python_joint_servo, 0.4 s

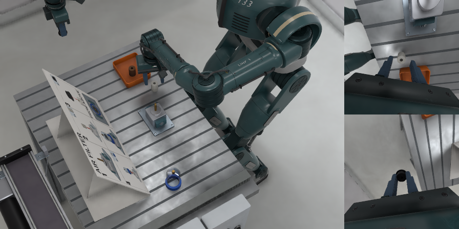R joints 94 42 -97 60 -85 87 -156, 586 -345 152, 1 0 -100, 10 99 0, 23. L joints 85 5 -102 94 85 -78 159, 380 -57 53, -1 0 -100, 94 -35 -1, 46. Torso joints 359. Base. Camera 922 992 1575, -28 -48 -83, -87 50 0
right.servo_j([1.646, 0.728, -1.698, 1.052, -1.482, 1.525, -2.720])
right.gripper.move(0.023)
left.servo_j([1.486, 0.088, -1.774, 1.632, 1.478, -1.366, 2.774])
left.gripper.move(0.046)
torso.move(0.359)
base.move(0.000, 0.000, 0.000)

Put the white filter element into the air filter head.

right.gripper.move(0.012)
left.servo_j([1.435, 0.078, -1.807, 1.601, 1.429, -1.329, 2.768])
